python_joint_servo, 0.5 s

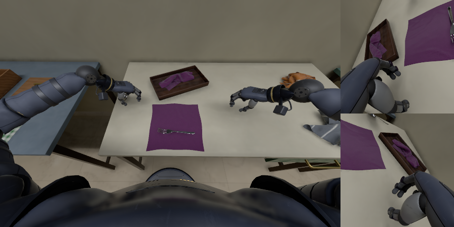R joints 80 89 -92 118 101 -40 -25, 445 -326 954, 6 6 -100, 70 71 9, 30, tips 15 24 124, 24 69 125, 6 69 125, -10 40 66, -21 39 60. L joints 63 61 -71 108 88 -54 -19, 501 204 928, 0 0 -100, -50 87 0, 56, tips 15 -11 124, 24 -82 125, 7 -82 125, -10 -40 66, -21 -39 59. Torso joints 703. Base. Head 0 57. Camera 120 0 1400, 54 0 -84, 0 -100 0
right.servo_j([1.395, 1.550, -1.605, 2.056, 1.756, -0.695, -0.434])
right.gripper.move(0.030)
right.move_thumb(0.015, 0.024, 0.124)
right.move_index(0.024, 0.069, 0.125)
right.move_middle(0.006, 0.069, 0.125)
right.move_ring(-0.010, 0.040, 0.066)
right.move_little(-0.021, 0.039, 0.060)
left.servo_j([1.100, 1.072, -1.232, 1.889, 1.536, -0.949, -0.332])
left.gripper.move(0.056)
left.move_thumb(0.015, -0.011, 0.124)
left.move_index(0.024, -0.082, 0.125)
left.move_middle(0.007, -0.082, 0.125)
left.move_ring(-0.010, -0.040, 0.066)
left.move_little(-0.021, -0.039, 0.059)
torso.move(0.703)
base.move(0.000, 0.000, 0.000)
head.move(0.000, 1.001)

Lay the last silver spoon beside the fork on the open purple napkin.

right.move_thumb(0.015, 0.025, 0.124)
right.move_index(0.024, 0.068, 0.125)
left.servo_j([1.123, 0.910, -1.164, 1.363, 1.872, -1.235, -1.113])
left.move_middle(0.007, -0.083, 0.126)
